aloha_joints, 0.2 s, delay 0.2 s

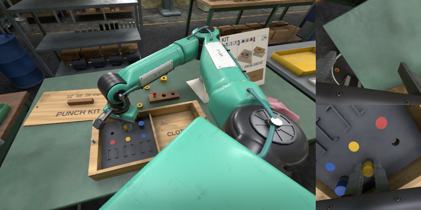R joints 90 47 -96 132 -94 85 -35, 411 -163 856, -1 0 -100, 86 50 0, 19. L joints 92 47 -79 113 97 -101 90, 518 205 978, -1 0 -100, 40 -92 0, 110. Torso joints 539. Base. Head -44 49. Camera 112 -54 1327, 48 -45 -75, -69 -73 0
[1.606, 0.827, -1.370, 1.981, 1.688, -1.770, 1.578, 1.00, 1.572, 0.822, -1.680, 2.305, -1.640, 1.488, -0.613, 0.17, 0.539, 0.000, 0.000, 0.000, -0.759, 0.851]

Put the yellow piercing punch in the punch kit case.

[1.607, 0.827, -1.370, 1.981, 1.688, -1.770, 1.578, 1.00, 1.569, 0.822, -1.681, 2.303, -1.643, 1.487, -0.614, 0.01, 0.539, 0.000, 0.000, 0.000, -0.757, 0.850]
